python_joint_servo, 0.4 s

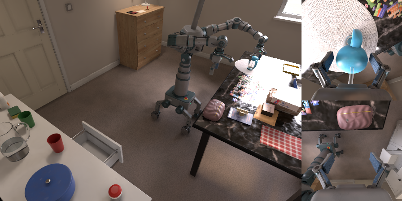R joints 1 118 19 97 119 -97 16, 409 -474 1071, 0 0 -100, 0 -100 0, 96. L joints -57 137 46 71 117 -73 -27, 602 389 867, 0 1 -100, -69 -72 0, 96. Torso joints 251. Base. Camera 661 -1685 1735, -42 65 -64, 83 56 3
right.servo_j([0.012, 2.052, 0.339, 1.701, 2.074, -1.689, 0.273])
right.gripper.move(0.096)
left.servo_j([-1.000, 2.392, 0.796, 1.239, 2.037, -1.266, -0.475])
left.gripper.move(0.096)
torso.move(0.251)
base.move(0.000, 0.000, 0.000)

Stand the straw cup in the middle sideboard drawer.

left.servo_j([-1.002, 2.394, 0.796, 1.238, 2.038, -1.266, -0.474])
left.gripper.move(0.070)
